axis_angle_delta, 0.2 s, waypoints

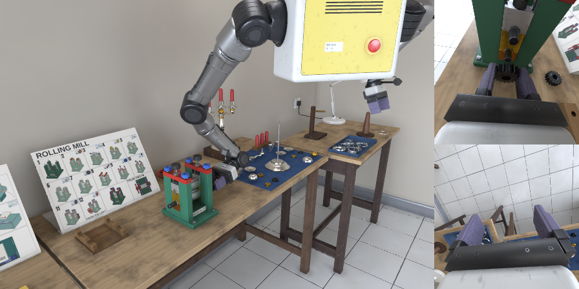R 327 -422 321, -31 -21 -93, -57 82 0, 94. L 224 337 77, -60 73 -32, 77 64 -1, 40. Base. Camera -878 466 625, 94 -13 -32, -14 -99 -2

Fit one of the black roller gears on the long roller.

right position: 0.0 0.0 0.0
left position: -0.6 0.9 0.1; rotation: 0.93 0.36 0.11 0.5; gripper: 3.0
base: 0.0 0.0 0.0
